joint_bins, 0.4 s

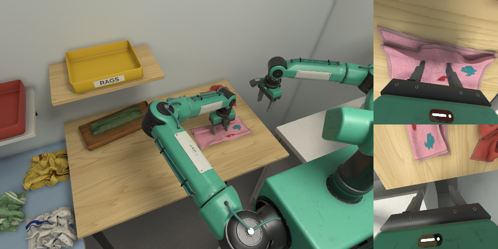R joints 100 44 -97 103 96 -88 -32, 587 -212 119, 1 0 -100, 100 1 1, 68. L joints 102 14 -114 90 102 -69 69, 594 9 19, 0 0 -100, -3 -100 0, 56. Torso joints 624. Base. Camera -59 458 921, 62 -26 -74, -38 -92 1

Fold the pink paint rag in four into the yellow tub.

128 128 128 128 128 128 128 157 128 127 127 127 128 126 128 102 128 128 128 128
